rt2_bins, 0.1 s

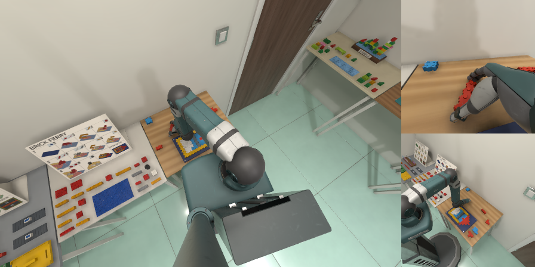R 525 239 21, 17 60 -78, 96 -29 -1, 90, tips 15 -6 124, 21 99 125, 4 100 125. Base. Camera -2 157 994, 40 -11 -91, -27 -96 0

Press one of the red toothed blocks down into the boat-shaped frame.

0 128 128 128 120 130 133 27 128 128 128 128 128 128 128 128 128 128 128 128
